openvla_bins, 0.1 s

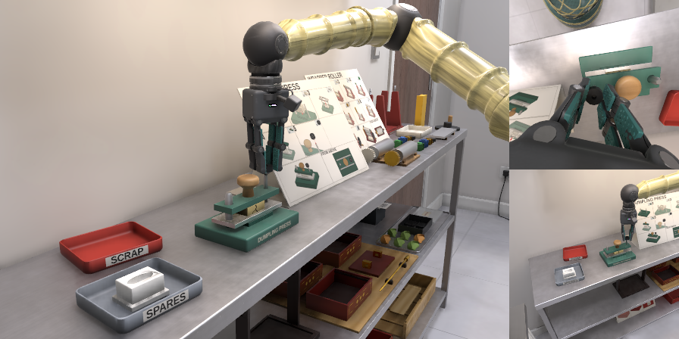R 23 -17 976, 1 97 26, -88 13 -46, 25. Camera 373, -1 -97 -26

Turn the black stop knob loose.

128 128 128 128 89 117 0
